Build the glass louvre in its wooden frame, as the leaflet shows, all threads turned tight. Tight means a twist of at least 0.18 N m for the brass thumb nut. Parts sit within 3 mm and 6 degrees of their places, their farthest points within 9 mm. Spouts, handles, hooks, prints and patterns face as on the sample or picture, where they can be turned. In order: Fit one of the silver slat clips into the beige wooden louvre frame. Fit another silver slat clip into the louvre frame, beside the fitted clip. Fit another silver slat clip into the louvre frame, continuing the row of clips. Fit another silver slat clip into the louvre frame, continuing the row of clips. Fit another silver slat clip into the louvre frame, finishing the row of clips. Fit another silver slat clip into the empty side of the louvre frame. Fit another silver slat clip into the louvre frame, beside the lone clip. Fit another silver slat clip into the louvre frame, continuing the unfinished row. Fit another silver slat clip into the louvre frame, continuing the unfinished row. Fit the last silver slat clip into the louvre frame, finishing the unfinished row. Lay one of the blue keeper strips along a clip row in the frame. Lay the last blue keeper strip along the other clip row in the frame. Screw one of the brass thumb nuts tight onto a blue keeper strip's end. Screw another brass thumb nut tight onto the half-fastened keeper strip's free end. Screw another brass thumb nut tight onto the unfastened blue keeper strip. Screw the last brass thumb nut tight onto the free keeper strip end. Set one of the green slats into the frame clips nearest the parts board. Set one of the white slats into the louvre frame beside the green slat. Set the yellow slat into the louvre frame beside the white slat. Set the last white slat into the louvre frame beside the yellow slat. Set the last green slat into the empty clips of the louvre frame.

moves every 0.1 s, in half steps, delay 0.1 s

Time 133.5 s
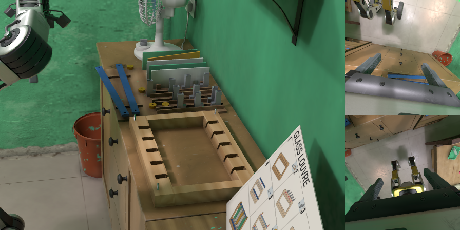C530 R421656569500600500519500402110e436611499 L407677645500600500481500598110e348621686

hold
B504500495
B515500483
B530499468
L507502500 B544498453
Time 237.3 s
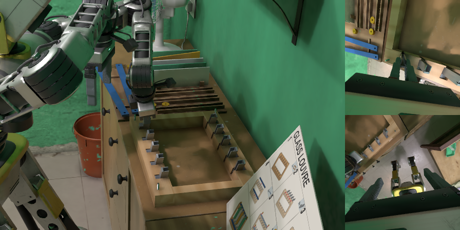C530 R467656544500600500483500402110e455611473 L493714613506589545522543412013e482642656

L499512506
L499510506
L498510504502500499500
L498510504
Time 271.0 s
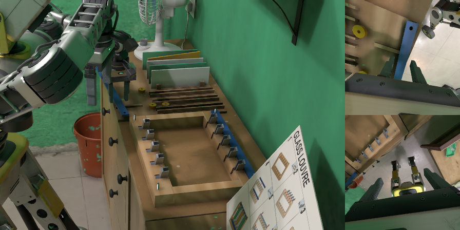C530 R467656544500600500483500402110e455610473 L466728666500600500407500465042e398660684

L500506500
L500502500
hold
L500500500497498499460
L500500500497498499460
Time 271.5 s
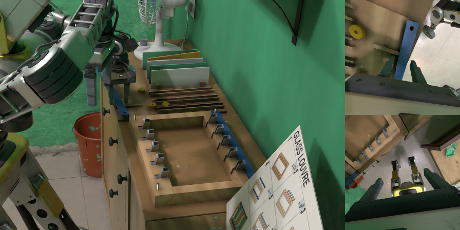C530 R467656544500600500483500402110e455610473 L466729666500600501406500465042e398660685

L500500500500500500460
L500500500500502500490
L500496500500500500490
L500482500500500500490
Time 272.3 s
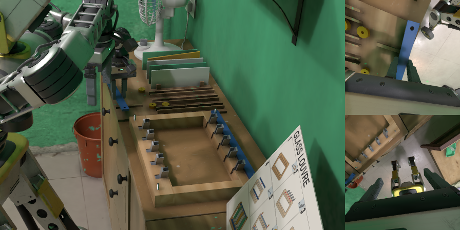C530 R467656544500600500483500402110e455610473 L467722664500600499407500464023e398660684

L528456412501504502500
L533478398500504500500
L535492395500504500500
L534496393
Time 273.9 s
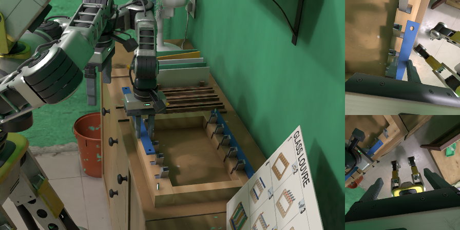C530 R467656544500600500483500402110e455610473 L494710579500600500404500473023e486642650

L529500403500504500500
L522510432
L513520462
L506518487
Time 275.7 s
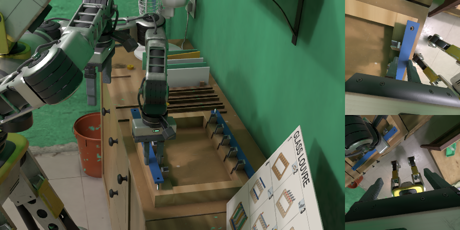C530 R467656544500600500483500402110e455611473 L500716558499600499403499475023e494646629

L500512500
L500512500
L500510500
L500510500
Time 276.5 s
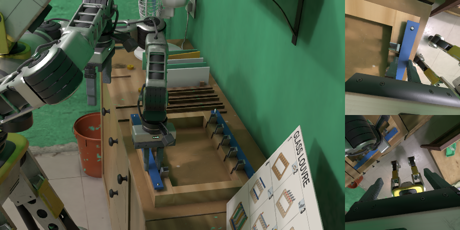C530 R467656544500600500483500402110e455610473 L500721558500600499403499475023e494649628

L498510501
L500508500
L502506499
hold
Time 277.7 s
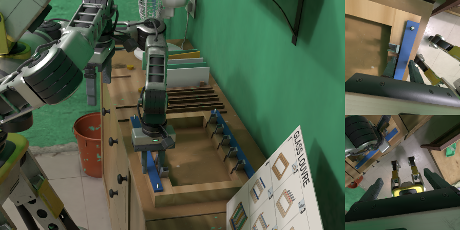C530 R467656544500600500483500402110e455611473 L500723558500600499403499475033e494650628

hold
L500494500
L500480500
L501456504
L499426513500496500500
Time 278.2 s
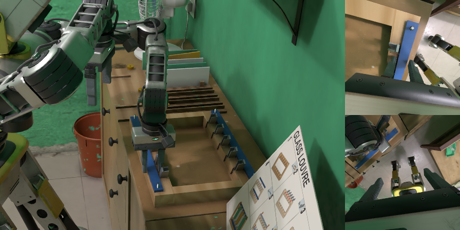C530 R467656544500600500483500402110e455610473 L500721558500600499403499475032e494649628

L497414531500488500500
L492432560500476500500
L490464586500466500504
L489492599501462502500
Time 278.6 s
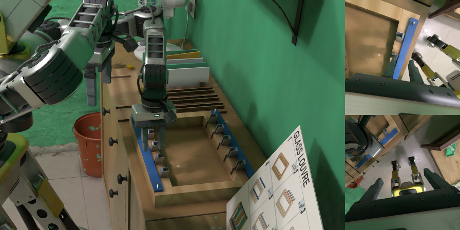C530 R467656543500600500483500402110e455611473 L499706565500600499406500467032e491641637

L488508602501460502500
L488514602503460501500e446504592
L488514602503460501500e440508586
L489514599500462500500e432512582
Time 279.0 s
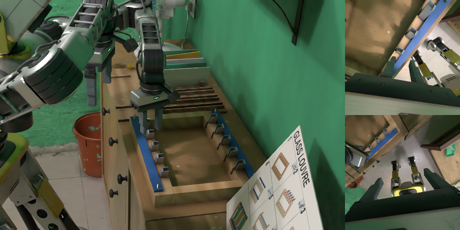C530 R467656544500600500483500402110e455611473 L497706586500600499419499441036e481642657

L487514600500462500500
L488514602501460502500
L488514602501460502500
L488514602501460502500
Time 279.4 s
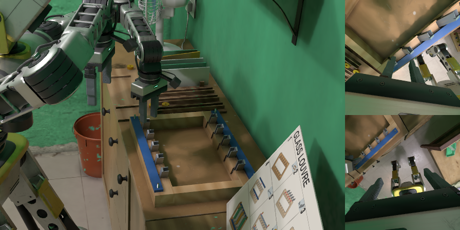C530 R467656544500600500483500402110e455611473 L494709608500600499440499420036e465646674

L489514599502462499500
L489512599502462499500
L488512602501460502500
L488512602501460502500
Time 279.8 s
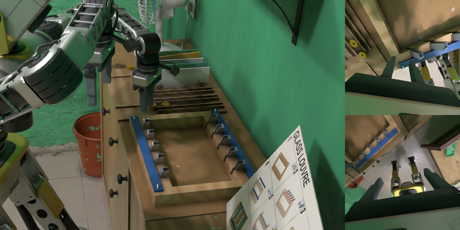C530 R467656544500600500483500402110e455611473 L492712629500600499465499406036e445651684

L490514600503462501500
L490514600502462499500
L490514600500460500500e431518505
L488514602500460500500e441522501
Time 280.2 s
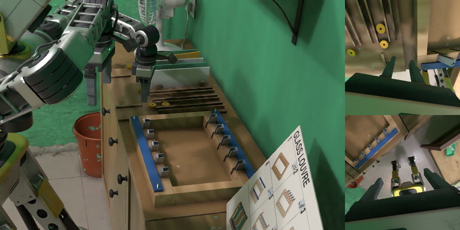C530 R467656544500600500483500402110e455611473 L490714651500600500494500400036e428654688

L489512599501460502500
L487512600501460502500
L489514599502462499500
L489514599502462499500
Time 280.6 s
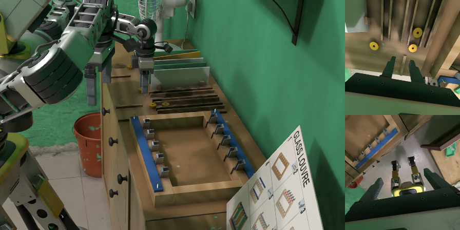C530 R467656544500600500483500402110e455610473 L487717672499600499523499403036e417657688

L490514589503466501500
L495512564500474500500e494506499
L497512538500484500500
L499512517
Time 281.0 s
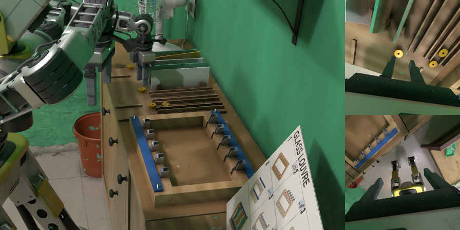C530 R467656544500600500483500402110e455610473 L485720690500600499546499411036e414658688

L499508506
L500504500
hold
hold
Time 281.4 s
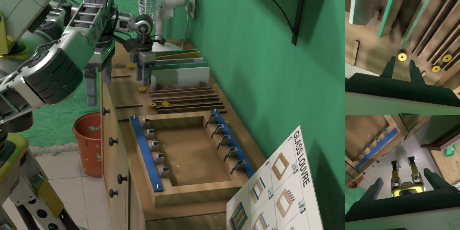C530 R467656544500600500483500402110e455610473 L485722693500600499549500413036e414658688

hold
hold
L500514500
L501530502
L501536502
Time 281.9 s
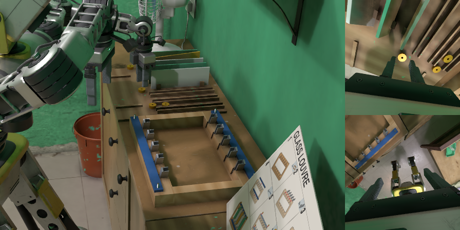C530 R467656544500600500483500402110e455610473 L485724693500600500549500413036e414658688

L500534500
L499524498502500499500
L500514500502500499463
hold
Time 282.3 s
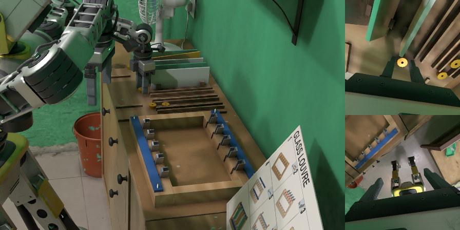C530 R467656544500600500483500402110e455610473 L485730693500600500549500413036e415657688

hold
hold
L500498500
L500486500
L499470496500498500500
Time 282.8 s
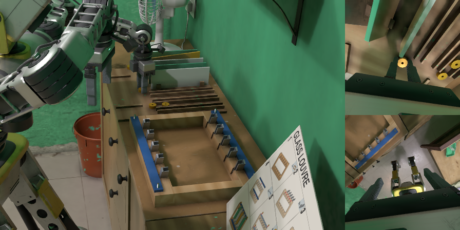C530 R467656544500600500483500402110e455610473 L485730693500600500549500413024e415657688

L499454474500486500500e492508498
L499448448500470500500e492508498
L498458422500454500500e494506499
L496474404498444501500
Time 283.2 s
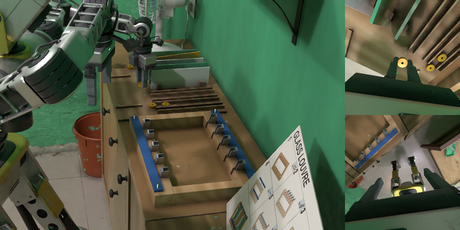C530 R467656544500600500483500402110e455610473 L485721685500600500561500421024e413658688

L496482397498440501500
L495484395498440501500
L495484395500440500500
L495484395500438500500e542498501
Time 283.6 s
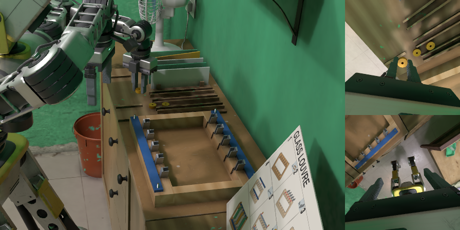C530 R467656544500600500483500402110e455610473 L484717663500600500589500454024e416657688

L498484396498438501500
L499484397498438501500
L497484401500442500500
L497486408500446500500
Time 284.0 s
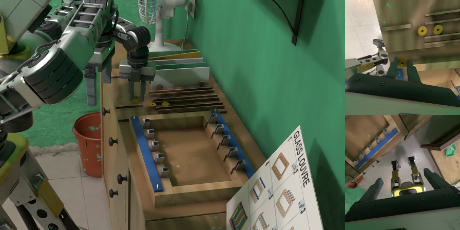C530 R467656544500600500483500402110e455611473 L483713641500600500600500496024e427655688

L498490432498458501500
L497494456498472501500
L499496477500486500500
L499498488500492500500
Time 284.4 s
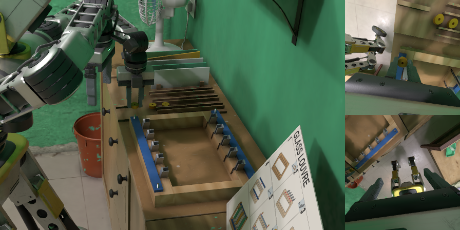C530 R467656544500600500483500402110e455611473 L482711628500600500598500522024e439652686

hold
hold
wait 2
L502498499
hold
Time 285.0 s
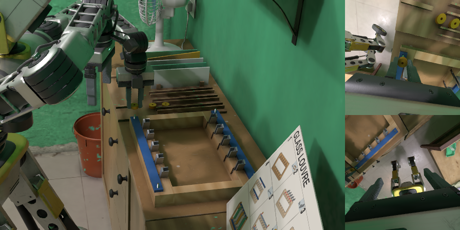C530 R467656544500600500483500402110e455611473 L482711627500600500597500524024e441652686

L500500500
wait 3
L500502500
L503506501
L504510502
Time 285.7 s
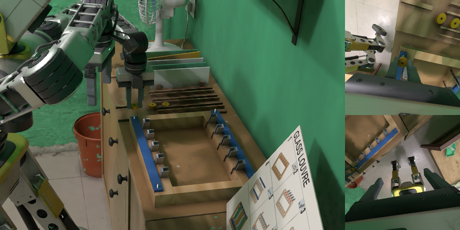C530 R467656544500600500483500402110e455611473 L483711627500600500597500524024e441652686

L501512502
L500512500
L500510500
L501510502
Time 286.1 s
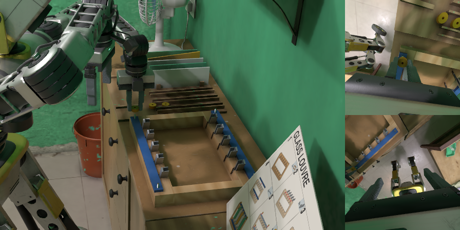C530 R467656544500600500483500402110e455611473 L483714628499600500597500524024e441652686

L500512500
L500512500
L500510500
L500510500
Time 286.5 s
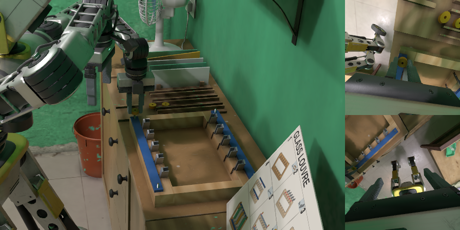C530 R467656544500600500483500402110e455611473 L483716628499600500597500524024e442652686

L500510500
L500510500
L500510500
L500508500
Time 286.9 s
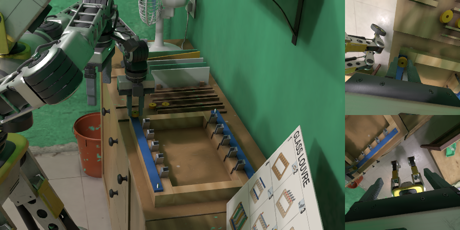C530 R467656544500600500483500402110e455611473 L483719628499600500597500524024e442652686

L500508500
L500510500
L500500500
hold
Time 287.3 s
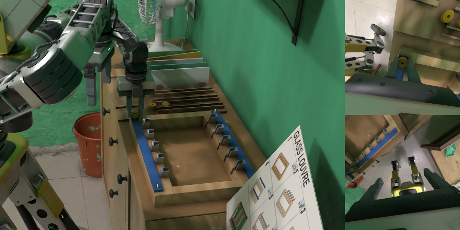C530 R466656543500600500483500402110e455610473 L483719628500600500597500524024e442652686

hold
hold
hold
hold
L500500500500508500500
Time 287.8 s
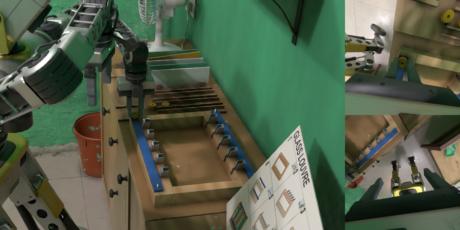C530 R467656544500600500483500402110e455611473 L483719628500600500597500524024e442652686

L500500500499550498500
L500500500499594498500
L500500500500618500500
L500500500499622498500
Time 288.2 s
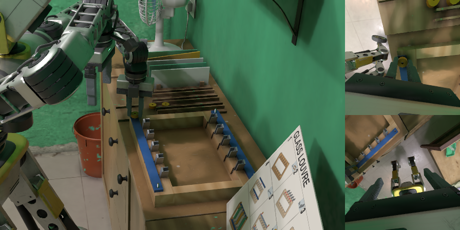C530 R467656544500600500483500402110e455611473 L483719628500600500598500479024e442653686

L499500498499622498500
L499500498500622500500
L499500498498622501500
L497500499498622501500
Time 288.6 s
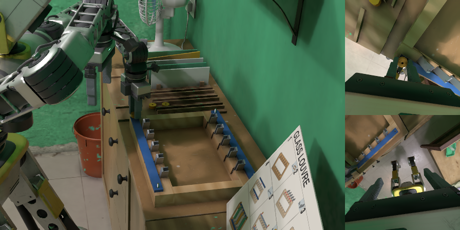C530 R467656544500600500483500402110e455611473 L483719628500600501545500411024e442653686

L498500501498622501500
L498500501498622501500
L498500501498622501500
L498500501498622501500
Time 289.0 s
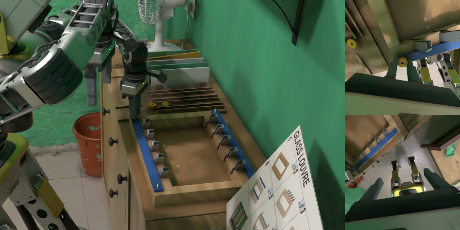C530 R467656543500600500483500402110e455611473 L483719628501600500459501409024e442653686

L498500501498622501500
L498500501500622500500
L498500501500622500500
L499500503501624502500
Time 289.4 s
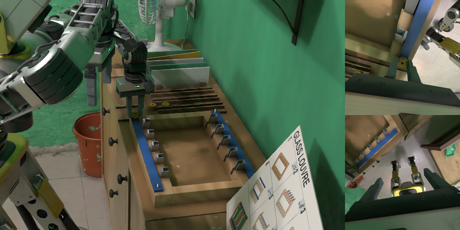C530 R467656544500600500483500402110e455611473 L483719628501600500403501475024e441653686

L499500503501624502500
L499500503500622500500
L499502503501622502500
L501502502501622502500
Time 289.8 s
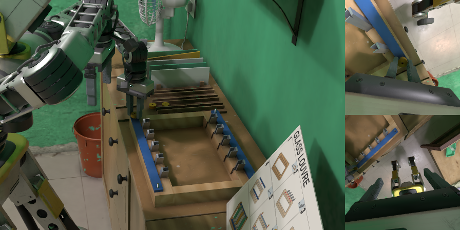C530 R467656543500600500483500402110e455611473 L483719628501600499420501560024e441653686

L501502502500622500500
L501502502502622499500
L501502502502622499500e504496499
L501502502500606500500
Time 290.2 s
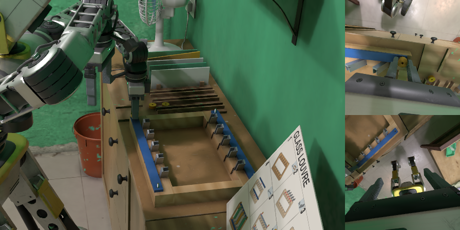C530 R467656544500600500483500402110e455611473 L483719628500600499497501600024e441653686

L501502502502524499500
L501502502502434499510
L501502502501386502509
L500502500503376501500
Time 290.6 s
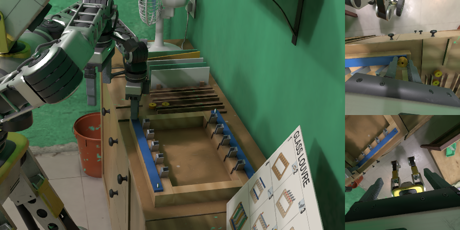C530 R467656544500600500483500402110e455610473 L483719628500600500496500600034e441653686

L500500500502376499500
L500500500502378499500
L500500500500378500500
L500500500500378500500
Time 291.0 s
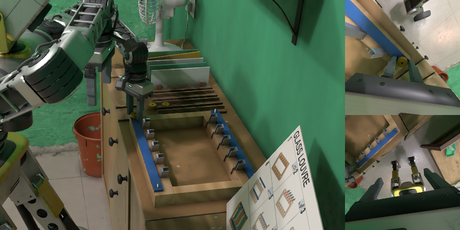C530 R467656544500600500483500402110e455610473 L483720628500600500419499559033e442653686

L500500500500378500500
L500500500500378500500
L500500500502378499500
L500500500502376499500
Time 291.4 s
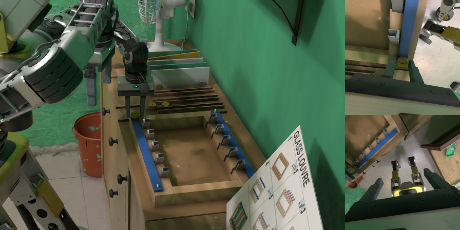C530 R467656544500600500483500402110e455610473 L483720628500600500404500474033e442653686

L500500500500378500500
L500500500500378500500
L500500500500378500500
L500500500500378500500
